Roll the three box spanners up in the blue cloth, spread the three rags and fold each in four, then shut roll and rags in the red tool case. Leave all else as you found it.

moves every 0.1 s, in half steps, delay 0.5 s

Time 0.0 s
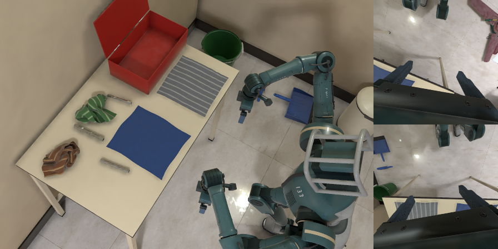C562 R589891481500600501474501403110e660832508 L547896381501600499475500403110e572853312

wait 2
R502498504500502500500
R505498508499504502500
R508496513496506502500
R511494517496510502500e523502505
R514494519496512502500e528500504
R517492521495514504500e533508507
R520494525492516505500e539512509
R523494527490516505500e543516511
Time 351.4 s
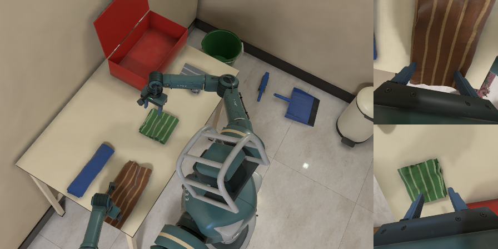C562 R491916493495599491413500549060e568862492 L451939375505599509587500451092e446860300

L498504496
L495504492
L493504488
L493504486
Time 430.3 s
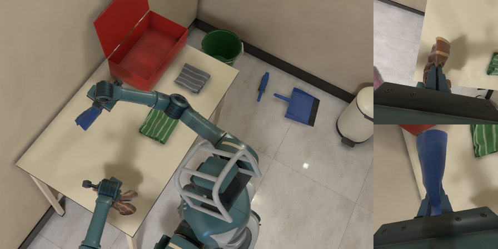C562 R437880476480594527583531453020e515860464 L453899381492598520549486586003e448847296

L489478502511498498500
hold
L500500500500500500500
hold
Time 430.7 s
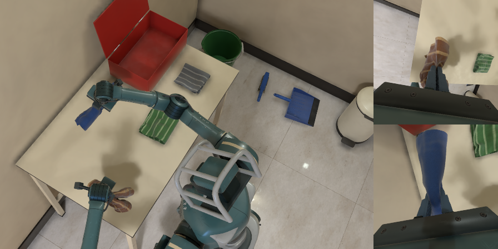C562 R437880476480594527583531453020e515860464 L449891382497594534547472583003e450849290

hold
hold
hold
L503500499
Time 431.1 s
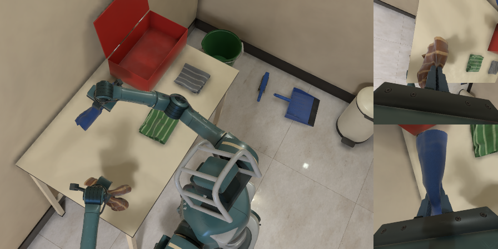C562 R437880476480594527583531453020e515860464 L447887382498592540546466582003e451849287

hold
hold
hold
hold
hold
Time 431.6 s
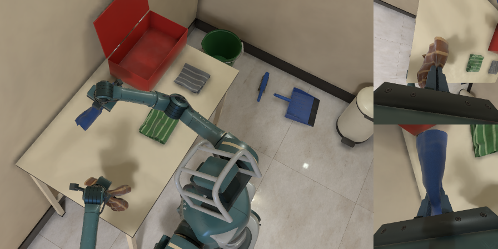C562 R437880476480594527583531453020e515860464 L447887382498592539546466582003e451850287

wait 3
B500499500
B500497500
B501496500
B501495500
B501495500
B500494500
B500493500
B501492500
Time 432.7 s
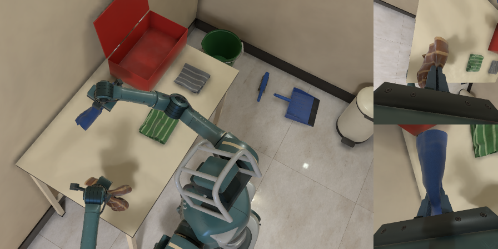C562 R437880477480594527583531454020e515860465 L447887383498592539546466582003e451849288

B501491500
B501491500
B501491500
B501490500
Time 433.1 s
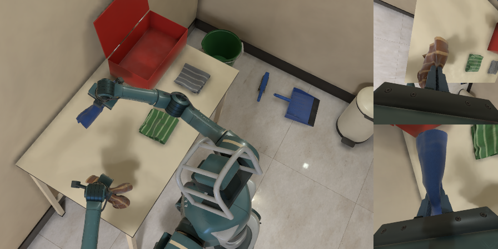C562 R438880479480594527583531453020e516860467 L448887385498592539546466582003e452849290

B501490500
B502490500
B502489500
B501489500
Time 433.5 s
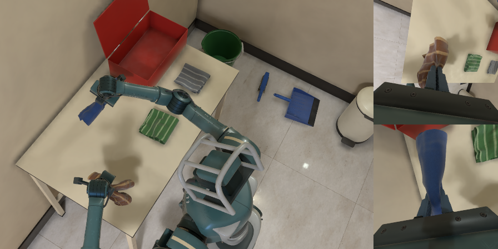C562 R439880482480594527583531453020e517860471 L450887389498592539546466582003e453850293

B501490500
B501491500
L500500500 B501491500
B501491500
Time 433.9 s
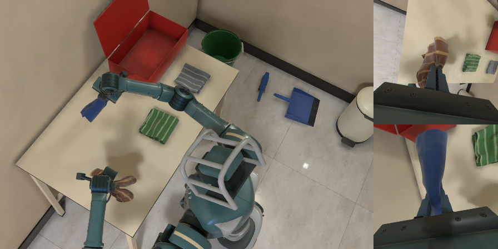C562 R441879486480594527583531453020e519860475 L452887393498592539546466582003e455849298

B501491500
B501492500
B501493500
B501494500
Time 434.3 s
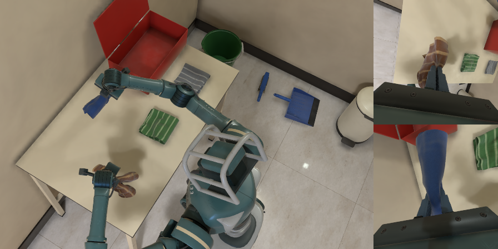C562 R443879491480594527583531454020e521860479 L453887397498592539546466582003e457849302

B500494500
B500495500
B501497500
B501498500
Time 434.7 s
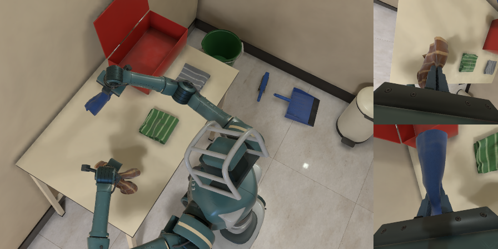C562 R444880494480594527583531453020e522860483 L455887401498592539546466582003e458849305

hold
B500499500
hold
B500498500
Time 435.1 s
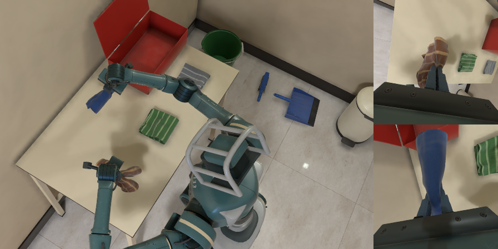C562 R446880497480594527583531453020e523860485 L456887403498592539546466582003e459849308

B500497500
B500496500
B500496500
B501495500
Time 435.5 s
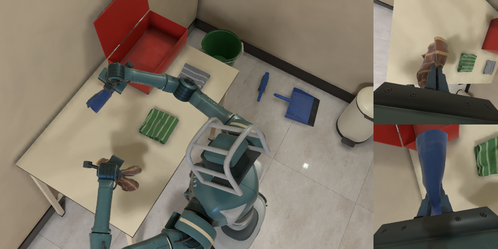C562 R446880497480594527583531453020e523860486 L456887404498592539546466582003e459849309

B501493500
B501492500
B501492500
B501492500
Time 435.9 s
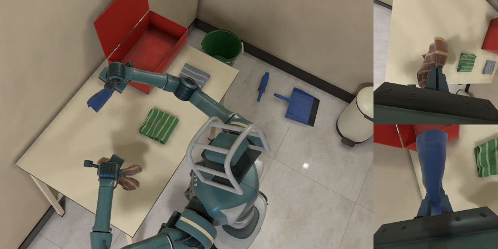C562 R446880498480594527583531453020e524860487 L457887405498592539546466582003e460849310

B501491500
B501491500
B501490500
B501490500
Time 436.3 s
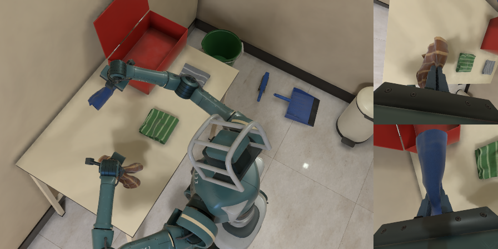C562 R447880501480594527583531453020e525860489 L458887407498592539546466582003e461849312

B501490500
B501490500
B501490500
B502490500
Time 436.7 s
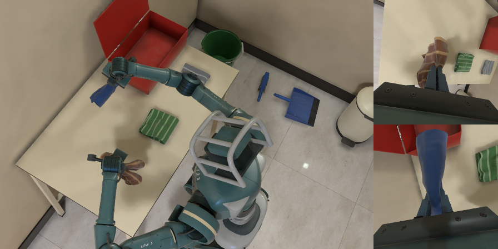C562 R449880505480594527583531453020e526860493 L459887411498592539546466582003e463849316

B502490500
B501490500
B501490500
B501491500
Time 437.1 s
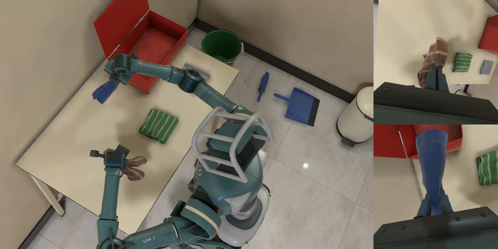C562 R451880509480594527583531453020e528860497 L461887415498592539546466582003e464849320

B501492500
B501493500
B501493500
B500494500
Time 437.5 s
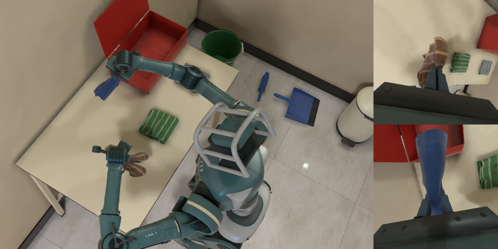C562 R452880513480594527583531453020e530860501 L463887419498592539546466582003e466849324

B500495500
B500496500
B501497500
hold
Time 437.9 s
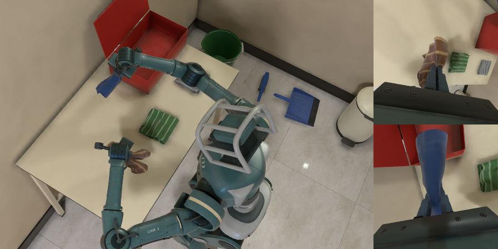C562 R454880516480594527583531453020e531860505 L464887423498592539546466582003e467849328

B500499500
hold
B500499500
B500498500
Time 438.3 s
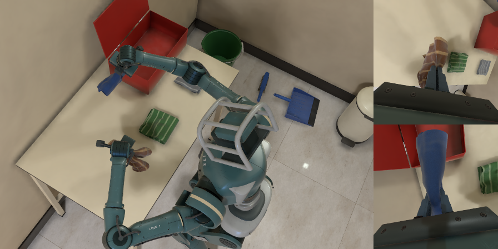C562 R455880518480594527583531453020e532860507 L465887425498592539546466582003e469849330

B500496500
B501495500
B501495500
B501494500
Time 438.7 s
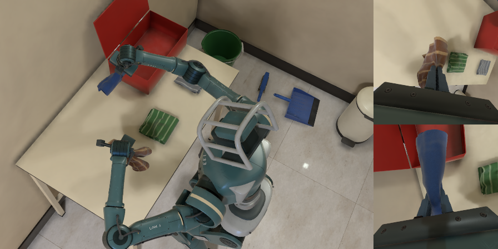C562 R455880519480594527583531453020e533860507 L465887425498592539546466582003e469849330

B501493500
B501492500
B501492500
B501491500
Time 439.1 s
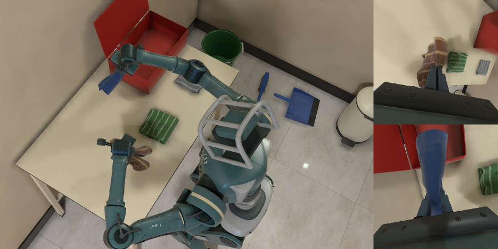C562 R455879520480594527583531453020e533860509 L466887427498592539546466582003e469849332

B501490500
B501490500
B501490500
B501490500
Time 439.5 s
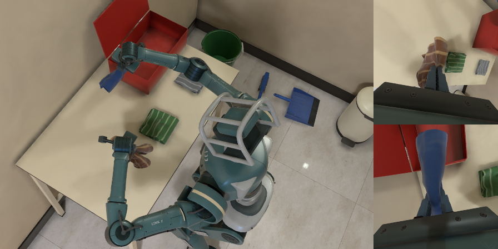C562 R456880523480594527583531453020e534860511 L467887430498592539546466582003e470849334

B501490500
B501490500
B501490500
B501490500
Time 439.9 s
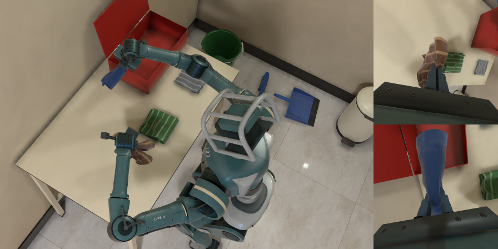C562 R458880527480594527583531453020e536860515 L469887433498592539546466582003e472849338

B501490500
B501491500
B501492500
B501493500
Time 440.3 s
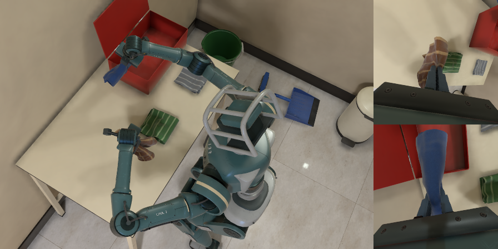C562 R460880531480594527583531453020e538860519 L470887438498592539546466582003e474849342

B501494500
B501494500
B501495500
B500496500
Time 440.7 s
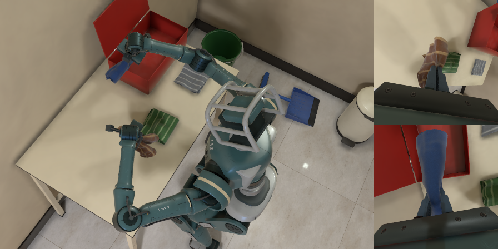C562 R462880535480594527583531453020e539860523 L472887442498592539546466582003e476849346

hold
B500499500
hold
B500499500
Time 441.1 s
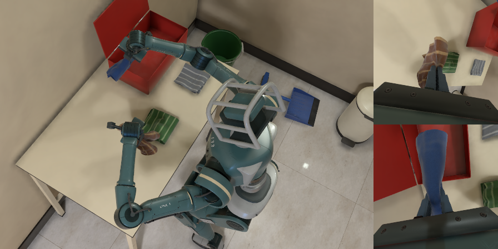C562 R463880538480594527583531453020e541860526 L473887444498592539546466582003e477849349

B500498500
B501497500
B501496500
B501495500
